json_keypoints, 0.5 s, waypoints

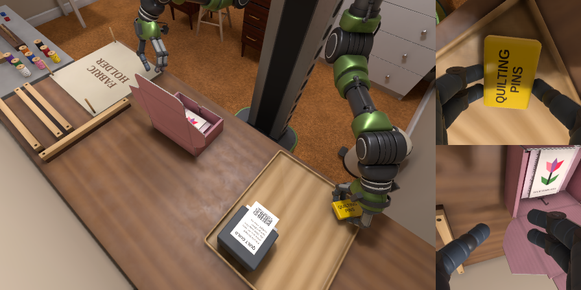R 478 -243 178, 37 36 -85, -20 93 31, 39, tips 0 -28 145, 12 28 147, -12 27 147. L 446 501 46, 0 0 -100, 63 78 0, 46, tips 0 31 145, 12 -31 146, -12 -31 146. Base. Camera 835 334 690, -42 -33 -84, -64 77 1
{"right": {"points": [433.0, -286.3, 280.2, 483.7, -270.6, 168.6, 472.0, -215.5, 186.6], "thumb": [0.0, -28.5, 145.1], "index": [11.5, 28.1, 147.0], "middle": [-11.5, 27.4, 146.6]}, "left": {"points": [445.5, 501.7, 165.6, 466.5, 526.9, 45.6, 425.1, 475.9, 45.7], "thumb": [0.0, 31.5, 144.9], "index": [11.5, -31.3, 146.1], "middle": [-11.5, -31.3, 146.5]}, "base": [0.0, 0.0, 0.000]}

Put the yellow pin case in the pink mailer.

{"right": {"points": [432.5, -286.9, 280.2, 483.3, -271.1, 168.6, 471.6, -216.0, 186.7], "thumb": [0.0, -28.7, 145.1], "index": [11.5, 27.2, 146.4], "middle": [-11.5, 27.0, 146.4]}, "left": {"points": [445.9, 498.8, 214.1, 462.2, 518.5, 94.0, 429.8, 478.0, 94.2], "thumb": [0.0, 23.1, 143.2], "index": [11.5, -25.4, 145.2], "middle": [-11.5, -23.6, 145.3]}}
